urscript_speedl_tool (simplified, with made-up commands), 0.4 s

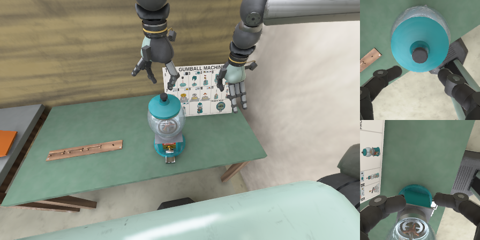R 192 393 434, -1 100 0, 40 1 -92, 33, tips 0 -26 129, 23 98 133, 0 24 131, -23 100 132. L -62 287 377, -1 100 -1, 85 0 -52, 48, tips 0 34 145, 23 -103 129, 0 -32 147, -23 -102 129. Base. Camera 731, 0 80 60, 100 0 0

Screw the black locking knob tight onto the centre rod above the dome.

right: speedl(in_tool([0.000, 0.000, 0.000, 0.00, 0.00, 0.00]), a=5)
right: rq_move(189)
right: set_thumb([0.000, 0.000, 0.000])
right: set_index([0.000, 0.000, 0.000])
right: set_middle([0.000, 0.000, 0.000])
right: set_ring([0.000, 0.000, 0.000])
left: speedl(in_tool([-0.141, -0.047, -0.055, 0.00, 0.00, 0.00]), a=5)
left: rq_move(95)
left: set_thumb([0.000, 0.028, 0.000])
left: set_index([0.000, 0.000, 0.000])
left: set_middle([0.000, -0.028, 0.000])
left: set_ring([0.000, 0.000, 0.000])
set_base([0.000, 0.000, 0.000])
